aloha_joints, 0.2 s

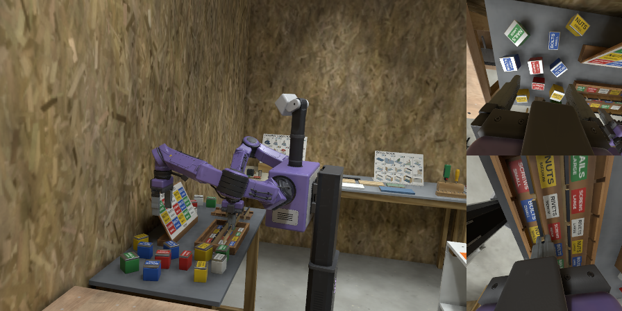R joints 114 4 72 112 -50 -81 27, 309 69 70, 1 -2 -100, 99 12 0, 4. L joints 142 69 49 96 -32 -119 66, 480 412 220, 0 0 -100, 6 -100 0, 94. Torso joints 739. Base. Camera -260 1718 682, 33 -93 -16, -94 -34 5
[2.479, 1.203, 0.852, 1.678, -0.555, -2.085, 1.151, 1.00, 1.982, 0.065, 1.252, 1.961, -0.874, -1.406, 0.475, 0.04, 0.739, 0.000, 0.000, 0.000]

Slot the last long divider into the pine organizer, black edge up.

[2.479, 1.204, 0.852, 1.678, -0.555, -2.085, 1.151, 1.00, 1.978, 0.062, 1.249, 1.958, -0.879, -1.403, 0.474, 0.00, 0.739, 0.000, 0.000, 0.000]
